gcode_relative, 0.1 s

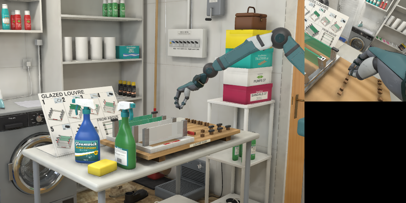R 372 -611 176, 34 -4 -94, 3 -100 5, 9, tips 15 36 124, 21 60 125, 4 59 125. Base. Camera 1805 652 520, -69 -70 -17, -72 70 1

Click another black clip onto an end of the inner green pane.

G91 G1 X0.0 Y0.0 Z0.0 A0.0 B0.0 C0.0 S0.0
M100 (base) 14.3 0.0 0.0
